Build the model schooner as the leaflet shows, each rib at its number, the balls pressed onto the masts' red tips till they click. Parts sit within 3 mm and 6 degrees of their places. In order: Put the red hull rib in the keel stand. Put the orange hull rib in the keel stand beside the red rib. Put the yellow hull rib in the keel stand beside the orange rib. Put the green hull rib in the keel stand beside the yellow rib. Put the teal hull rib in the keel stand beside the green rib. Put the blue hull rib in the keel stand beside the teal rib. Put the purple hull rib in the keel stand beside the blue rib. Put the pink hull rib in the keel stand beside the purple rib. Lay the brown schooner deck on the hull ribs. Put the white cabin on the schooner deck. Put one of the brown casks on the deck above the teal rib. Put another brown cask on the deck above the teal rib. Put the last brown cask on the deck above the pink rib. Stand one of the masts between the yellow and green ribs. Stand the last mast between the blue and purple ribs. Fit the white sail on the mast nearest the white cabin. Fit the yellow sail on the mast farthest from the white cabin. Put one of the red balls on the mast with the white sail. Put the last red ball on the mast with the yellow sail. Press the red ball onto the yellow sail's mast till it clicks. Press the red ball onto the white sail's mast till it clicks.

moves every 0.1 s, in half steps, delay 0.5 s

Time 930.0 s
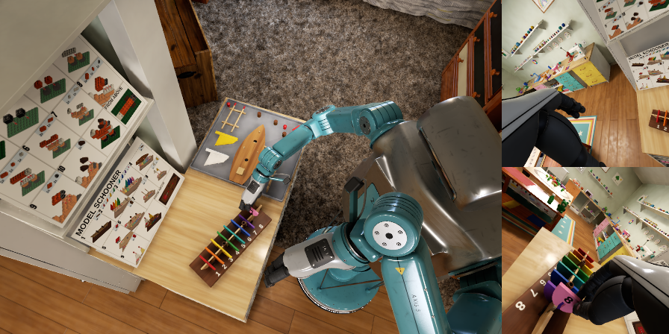C562 R499783358491599489435486425001t515540624i521555625m505556625e573740429 L524649278500600500594500533096t515512623i521394624m504394625e578644237

R502510501503504495500
R500520500
R500528500
R500530500
R500524500
R500514500
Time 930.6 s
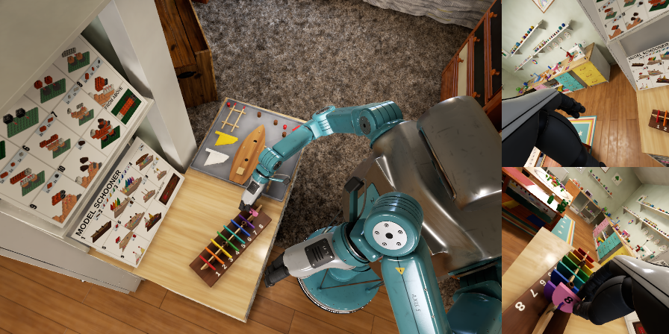C562 R499784358491599489435486425001t515540624i521555625m505556625e573740428 L524649278500600500594500533096t515512623i521394624m504394625e578644237

R500504500
hold
hold
hold
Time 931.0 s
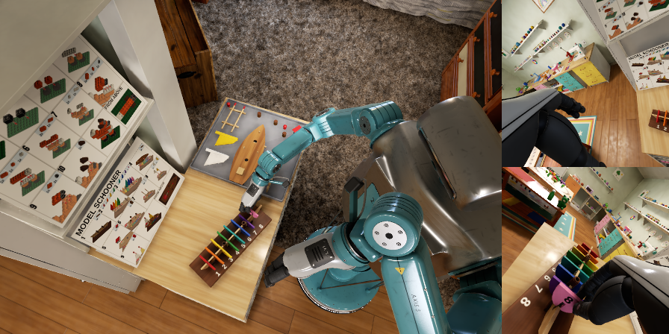C562 R500789358493599491433488426001t515540624i521555625m505556625e573742427 L524649278500600500594500533096t515512623i521394624m504394625e578644237

R498500499
R498504499502498501500
R500508500
R500510500
R500510500
R500512500t502514495
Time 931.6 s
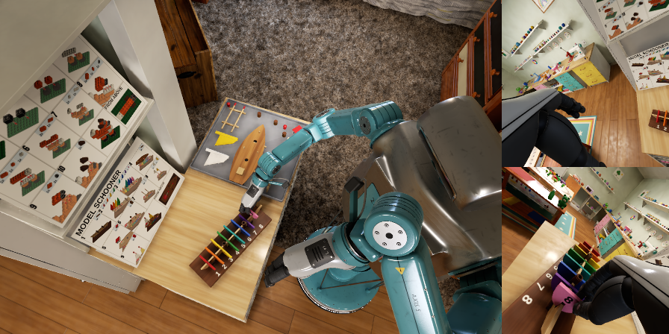C562 R500791358493599491433488426001t515540624i521555625m505556625e573742426 L524649278500600500594500533096t515512623i521394624m504394625e578644237

R500516500
R500524500
R498526499
R498518499
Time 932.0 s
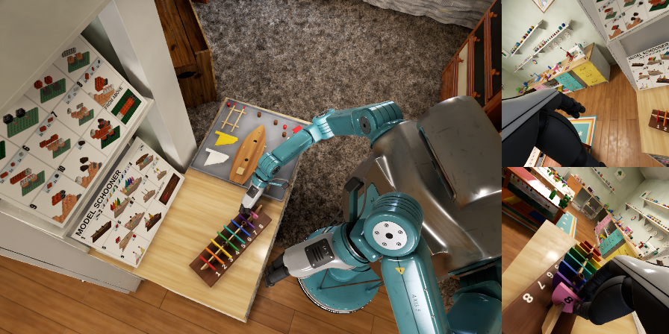C562 R500792358493599491434489426001t515539624i521555625m505556625e573742426 L524649278500600500594500533096t515512623i521394624m504394625e578644237

R500506500
hold
R500502500
hold
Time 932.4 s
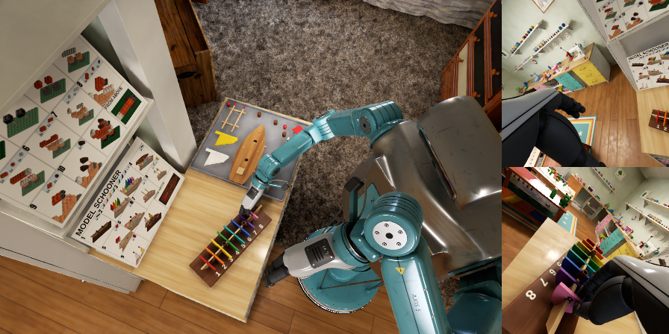C562 R500796358493599491434489426001t515539624i521555625m505556625e574743425 L524649278500600500594500533096t515512623i521394624m504394625e578644237

Rt501507498i500495498m500497499
Rt500501500i500499500m500499500
Rt500499500i500501500m500501500
Rt500499500i500502500m500502500
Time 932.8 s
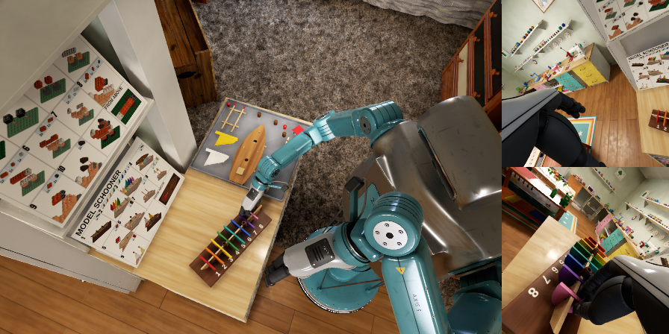C562 R499798358492599491434488426001t515539624i521555625m505556625e574743424 L524649278500600500594500533096t515512623i521394624m504394625e578644237

Rt500498500i500502500m500503500
Rt500498500i500503500m500503500
Rt500497500i500503500
hold
Rt500498500
hold
